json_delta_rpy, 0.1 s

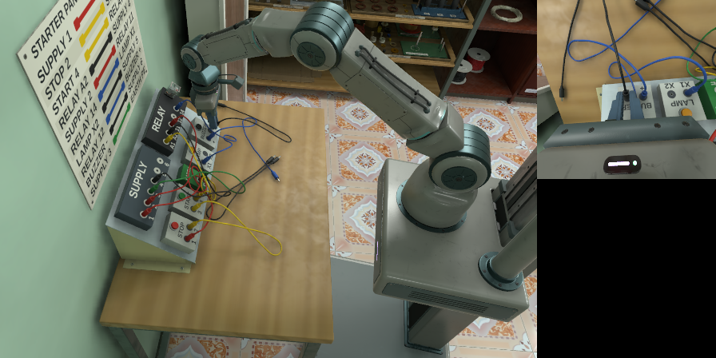R 647 -167 893, -10 -2 -99, -14 99 0, 10. Base. Camera 366 653 1692, 9 -63 -77, -98 -20 6

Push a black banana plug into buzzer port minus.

{"arm": {"position": {"x": 1.7, "y": 0.1, "z": -1.7}, "grip": 0.00}}
